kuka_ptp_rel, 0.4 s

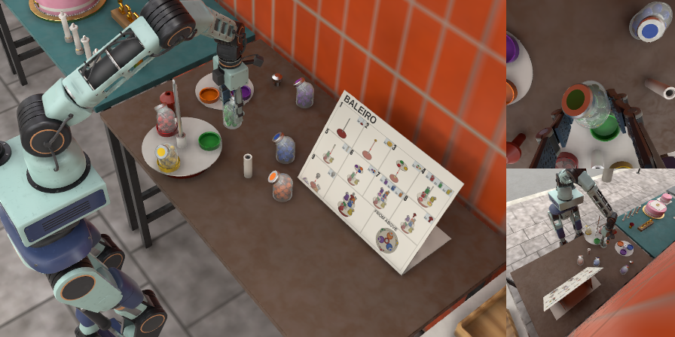R joints 17 54 34 91 -38 47 37, 572 62 134, 0 0 -100, -6 -100 0, 54. Torso joints 406. Base. Camera -202 -1103 1463, 39 53 -75, 81 -59 0

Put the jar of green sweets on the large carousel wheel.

PTP_REL {A1 -2.69, A2 -8.21, A3 -5.98, A4 10.24, A5 7.42, A6 -6.36, A7 24.43}
GRIP(44.4)
